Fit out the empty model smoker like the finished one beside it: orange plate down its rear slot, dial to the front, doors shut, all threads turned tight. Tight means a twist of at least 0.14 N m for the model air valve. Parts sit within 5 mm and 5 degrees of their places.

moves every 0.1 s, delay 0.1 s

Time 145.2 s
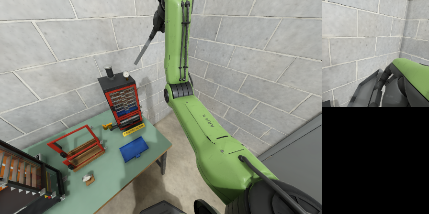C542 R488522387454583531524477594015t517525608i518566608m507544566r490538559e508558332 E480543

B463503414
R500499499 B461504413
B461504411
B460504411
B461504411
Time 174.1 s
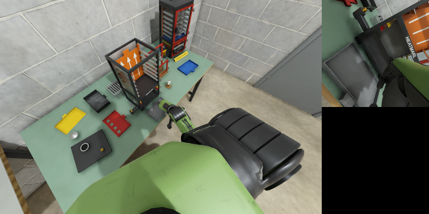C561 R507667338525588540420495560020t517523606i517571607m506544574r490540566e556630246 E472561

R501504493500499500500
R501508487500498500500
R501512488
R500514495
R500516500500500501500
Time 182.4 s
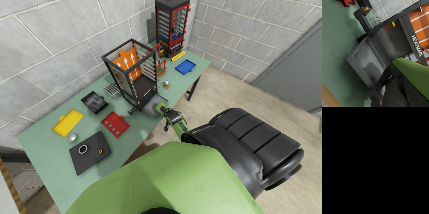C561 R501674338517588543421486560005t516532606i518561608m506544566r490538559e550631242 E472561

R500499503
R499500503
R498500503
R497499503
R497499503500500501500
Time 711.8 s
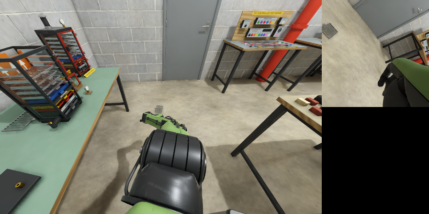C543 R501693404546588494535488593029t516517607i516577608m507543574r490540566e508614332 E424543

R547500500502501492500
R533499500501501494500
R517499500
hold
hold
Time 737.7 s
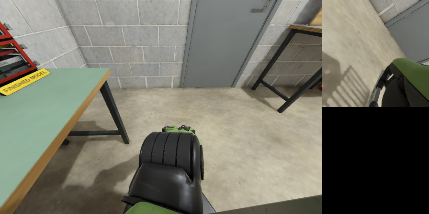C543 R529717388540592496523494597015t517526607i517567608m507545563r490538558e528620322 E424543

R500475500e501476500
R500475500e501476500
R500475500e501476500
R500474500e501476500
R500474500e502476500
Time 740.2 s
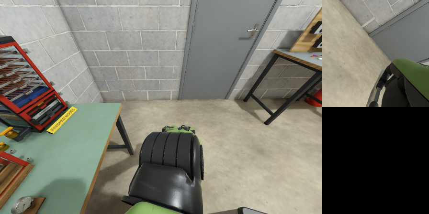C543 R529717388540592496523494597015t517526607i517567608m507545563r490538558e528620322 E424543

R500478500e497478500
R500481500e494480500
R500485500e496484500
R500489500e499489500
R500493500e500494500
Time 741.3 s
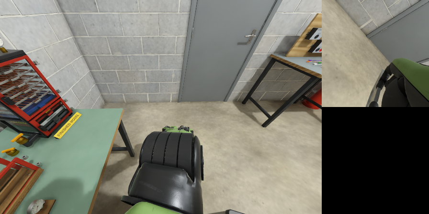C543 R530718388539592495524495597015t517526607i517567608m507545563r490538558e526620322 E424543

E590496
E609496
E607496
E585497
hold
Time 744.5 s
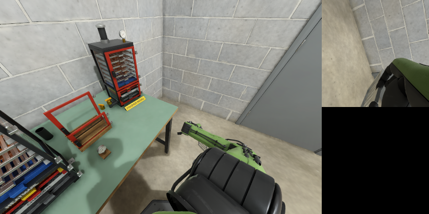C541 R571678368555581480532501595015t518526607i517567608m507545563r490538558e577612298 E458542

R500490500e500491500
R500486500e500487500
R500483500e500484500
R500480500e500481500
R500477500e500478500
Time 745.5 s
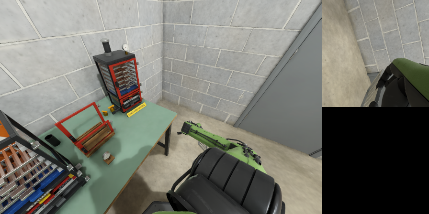C541 R571677368556581481532500595015t518526607i517567608m507545563r490538558e578612298 E458542

R501475500e500476500
R501476500e500477500
R500474499e500476500
R500474499e501476500
R501474500e501476500
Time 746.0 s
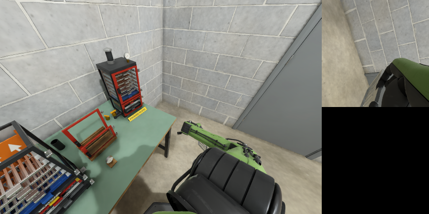C541 R571677368556581481532500595015t518526607i517567608m507545563r490538558e578612298 E458542

R501475500e500476500
R500474500e500476500
R500475499e500477500
R500475500e500477500
R501475500e500476500
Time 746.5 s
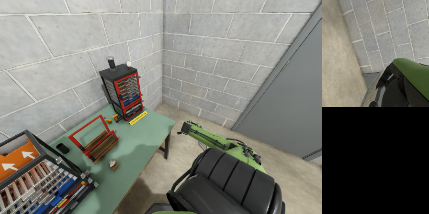C541 R571677368556581481532500595015t518526607i517567608m507545563r490538558e578612298 E458542

R501474500e500476500
R500474499e501476500
R500474499e500476500
R500474500e500476500
R501474500e500476500
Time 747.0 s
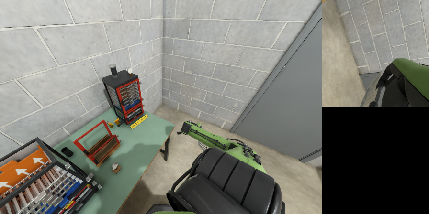C541 R571677368556581481532500595015t518526607i517567608m507545563r490538558e578612298 E458542

R500475500e500476500
R500475499e500476500
R500474499e500476500
R501475500e500476500
R501475500e500476500
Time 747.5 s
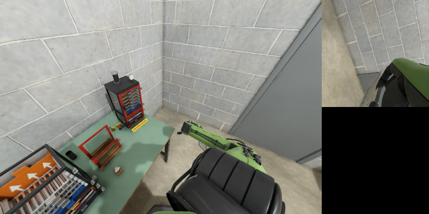C541 R571677368556581481532500595015t518526607i517567608m507545563r490538558e578612298 E458542

R500476500e500477500
R500474499e500476500
R500474500e500476500
R500474500e500476501
R500475500e500476500
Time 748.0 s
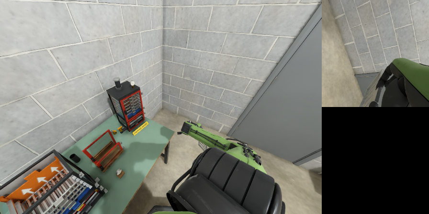C541 R571677368556581481532500595015t518526607i517567608m507545563r490538558e578612298 E458542

R500476499e500477500
R500478499e499478500
R500482499e498480499
R500485500e499485500
R500489500e500490500
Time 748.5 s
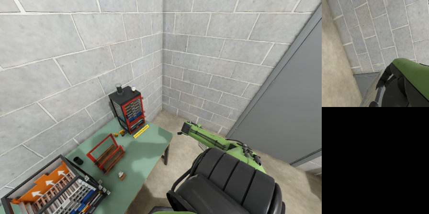C541 R571678368555581480532501595015t518526607i517567608m507545563r490538558e577613298 E458542

R500493500
hold
hold
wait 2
B499500504
B498500513
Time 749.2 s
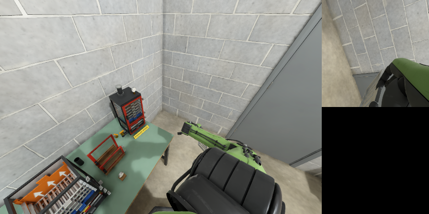C541 R571678368556581480532501595015t518526607i517567608m507545563r490538558e578611298 E458542

B496500526
R498499500 B493500540
B491500552
R498498500 B489499562
B488499570
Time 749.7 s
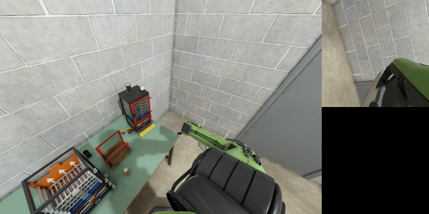C541 R571678368555581480532501595015t518526607i517567608m507545563r490538558e577612298 E458542

B487499576
B487499579
B486499581
R499499500 B486499580
B486499577
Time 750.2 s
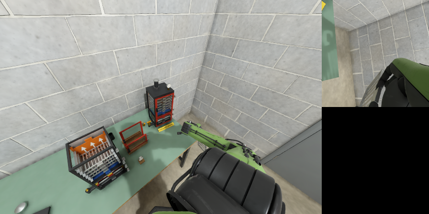C541 R571678368555581480532501595015t518526607i517567608m507545563r490538558e577612298 E458542

B488499572
B489499564
R500500500 B491499555
R501500500 B492500543
B495500530
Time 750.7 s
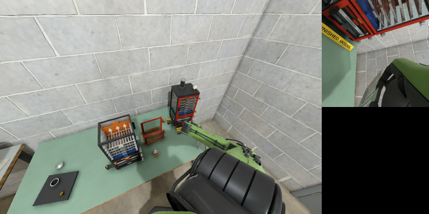C541 R570678368555581480532501595015t518526607i517567608m507545563r490538558e577612298 E458542

B497500517
hold
R501500499
hold
hold
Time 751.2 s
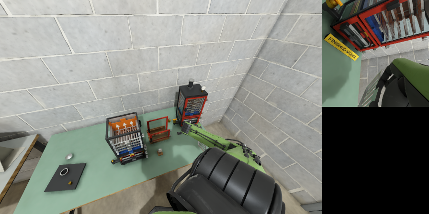C541 R571678368556581480532501595015t518526607i517567608m507545563r490538558e577612298 E458542

hold
B498500503
B493500511
B484500524
R500499499 B474499538
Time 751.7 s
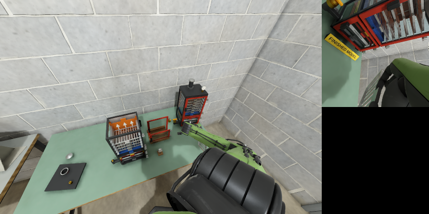C541 R571678368556581480532501595015t518526607i517567608m507545563r490538558e578611297 E458542

R500498498 B465498551
B457498561
B451497568
R500499500 B448497575
B445496580
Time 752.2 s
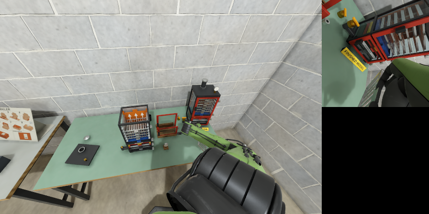C541 R571678368556581480532501595015t518526607i517567608m507545563r490538558e578612298 E458542

B444496581
B445496580
B448496575
B452497569
B458497560
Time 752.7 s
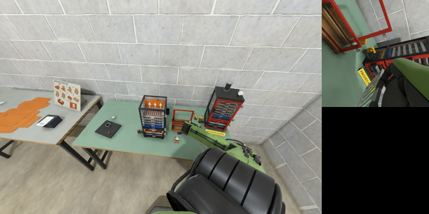C541 R571678368555581480532501595015t518526607i517567608m507545563r490538558e577612298 E458542

B465498550
B473498538
R500500500 B482499523
B492499510
hold
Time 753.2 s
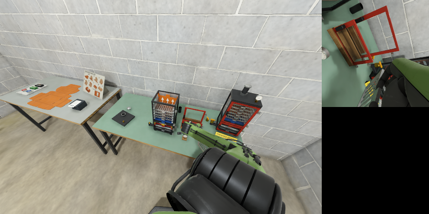C541 R571678368555581480532501595015t518526607i517567608m507545563r490538558e577612298 E458542

hold
R499500501
hold
hold
R490498499499496501500 B500500500
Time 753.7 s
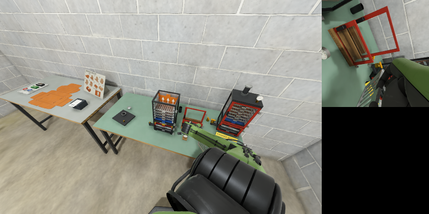C541 R571678368556581480532501595015t518526607i517567608m507545563r490538558e578611298 E458542

R477497499497492502500
R464494498495488503500
R457491497494485503500
R453488495495483503500
R452486494495482503500
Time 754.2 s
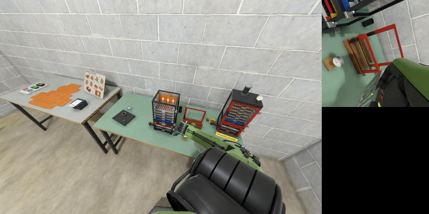C541 R558676367555582484517507598015t518526607i517567608m507545563r490538558e575614297 E458542

R453484495496482503500
R454483495497481503500
R455481494498481502500
R456479492498481502500
R458476491499481502500
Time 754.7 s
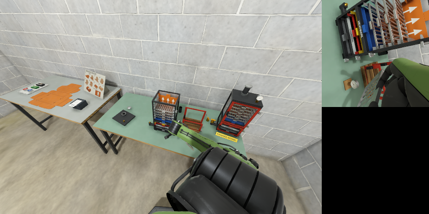C541 R535668365554584497484514598015t518526607i517567608m507545563r490538558e570619296 E458542

R460475491500481501500
R462473491501481501500
R463472490502482501500
R465470489503482501500
R467469488504482500500
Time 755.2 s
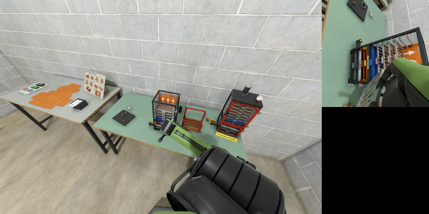C541 R515655361551585516452512587015t518526607i517567608m507545563r490538558e563624294 E458542

R469467488505482500500
R471466488506482500500
R473466487507482500500
R476466487508483499500
R480469492509484498500
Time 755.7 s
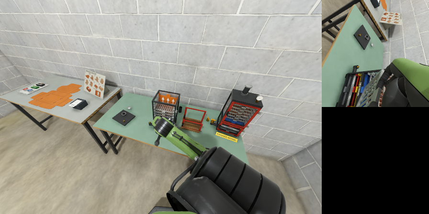C541 R499638356542582539427505568015t518526607i517567608m507545563r490538558e556628293 E458542

R485475500511485497500
R491486515512486496500
R496495527514487495500
R500501534514488495500
R501502534514488495500
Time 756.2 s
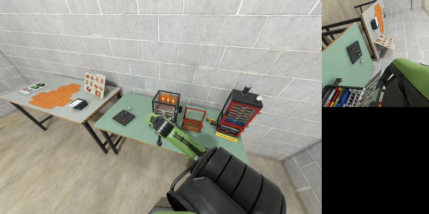C541 R492627361533570564412499547014t518526607i517567608m507545563r490538558e556627295 E458542

R502501531513488494500
R502500527512489494500
R501500520510491496500
R501500514507493497500
R501499508
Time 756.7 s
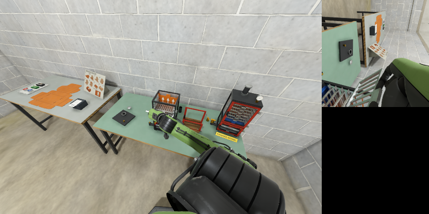C541 R492627376524551582404499529014t518526607i517567608m507545563r490538558e567619299 E458542

R500499503502499499500
hold
R499499500
R500499500
hold
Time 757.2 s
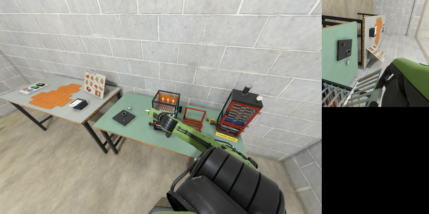C541 R492627378522548585403500525014t518526607i517567608m507545563r490538558e568618300 E458542

hold
hold
R502501507501500500500
R504504514502500499500
R506505519502500498500
R506504519503500498500
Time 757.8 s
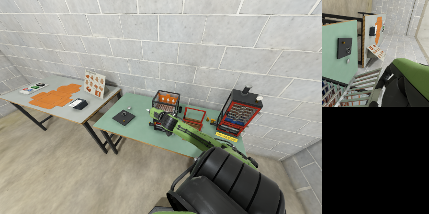C541 R493628382523547585403500525014t518526607i517567608m507545563r490538558e568617301 E458542

R505503517
R505502514502500499500
R504501510
R503499507501500499500
R503499504501500500500
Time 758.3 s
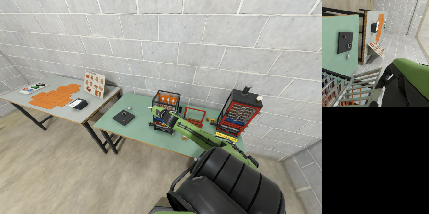C541 R496630389524544587403501526014t518527607i517567608m507545563r490538558e569616303 E458542

R502499502
R501500503500501500500
R500500504500502500500
R500500506500503500500
R499500506500503500500
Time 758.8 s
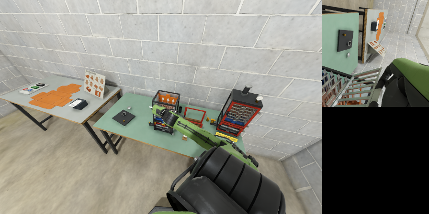C541 R497630391525544587404501527014t518527607i517567608m507545563r490538558e568615303 E458542

R499500506500502500500
R499502505499502500500
R499504503
R499506500499501501500
R498510495498500501500
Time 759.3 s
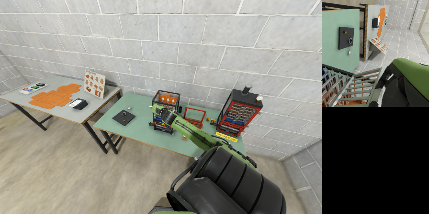C541 R497632394528545585405502530014t518527607i517567608m507545563r490538558e564618304 E458542

R497513491497500501500
R497515490497500501500
R497514491497500501500
R498510494498500501500
R499505497
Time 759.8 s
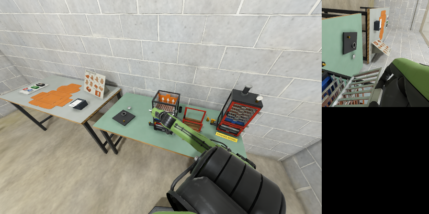C541 R495638390527550582405502530014t518527607i517567608m507545563r490538558e563621300 E458542

hold
hold
hold
hold
hold
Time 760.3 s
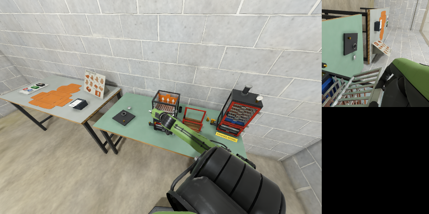C541 R495639390527550582405501530014t518527607i517567608m507545563r490538558e563621300 E458542

R500499499
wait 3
R498498494499500500500
R496495488
R494492484499500501500
R495490485499500501500
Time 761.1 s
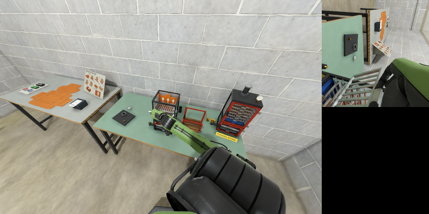C541 R495639387527551582405502530014t518527607i517567608m507545563r490538558e563621299 E458542

R496490488
R497489492
R498492495
hold
hold
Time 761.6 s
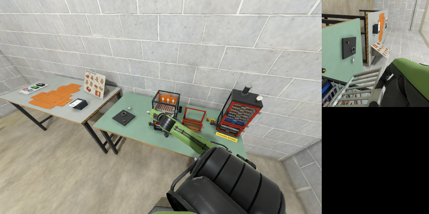C541 R493634382526552581405501530014t518527607i517567608m507545563r490538558e564621298 E458542

R500499500
hold
hold
R502494505502499499500
R504489511505498498500
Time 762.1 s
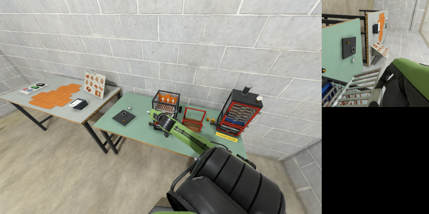C541 R493634382526552581405501530014t518527607i517567608m507545563r490538558e564621298 E458542

R505485515506498498500
R506485515506498498500
R505486513505498499500
R504488511505498499500
R502491507
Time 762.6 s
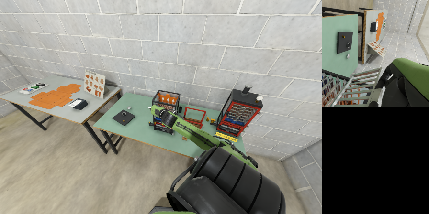C541 R495627388525544586404501527014t518527607i517567608m507545563r490538558e568616303 E458542

R501495503
hold
R500499500
hold
hold
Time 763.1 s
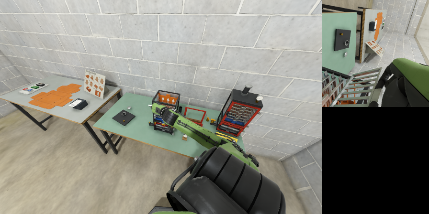C541 R496625390524542588403501526014t518527607i517567608m507545563r490538558e569614305 E458542

R501503503500500499500
R502506507
R503505508
R503501506501500500500
R503499503
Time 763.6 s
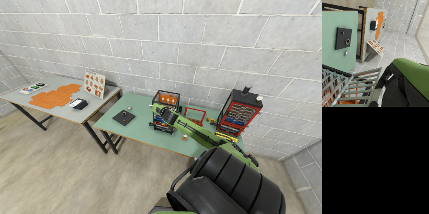C541 R497627393525541588404501526014t518527607i517567608m507545563r490538558e568614305 E458542

R503499502
R501500503500501500500
R500500505500502500500
R499500506500503500500
R500500506499503500500
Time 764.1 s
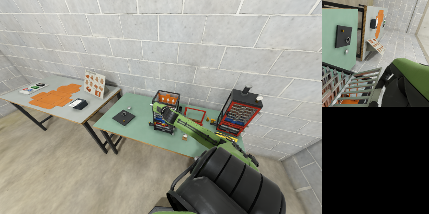C541 R498627395526541587404501528014t518527607i517567608m507545563r490538558e568614305 E458542

R500501505
R499502505500502500500
R499503502499501500500
R498505498499501501500
R498507493498500501500
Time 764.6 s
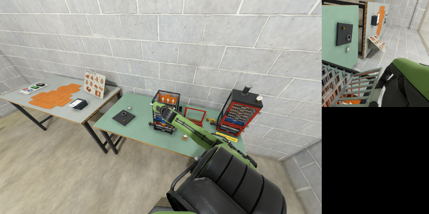C541 R498629397529543586405502531014t518527607i517567608m507545563r490538558e565616306 E458542

R497510490497500501500
R496514488496500501500
R496517488496500501500
R497518490496500501500
R498517492496500501500
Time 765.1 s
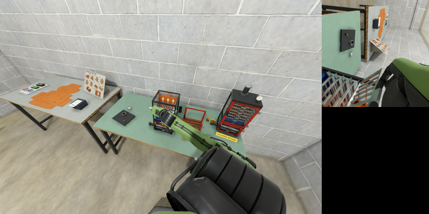C541 R496635392528548583405501531014t518526607i517567608m507545563r490538558e564619303 E458542

R498512495
R499506498
hold
R500501499
hold
hold
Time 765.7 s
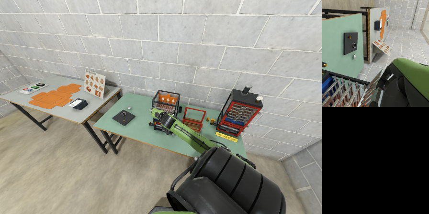C541 R495639390527550582405502531014t518526607i517567608m507545563r490538558e563621300 E458542

R500509499499500501500
R500518499498500501500
R501523503
R503521508499500500500
R504518513
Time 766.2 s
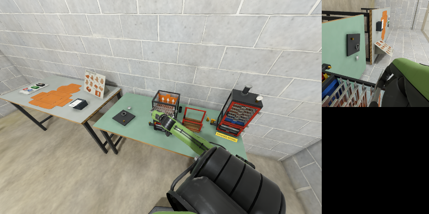C541 R496646391527552581405502530014t517526607i517567608m507545563r490538558e562623299 E458542

R505514516501500500500
R506510519502500499500
R507507519502500499500
R506505519502500499500
R506503519503500499500
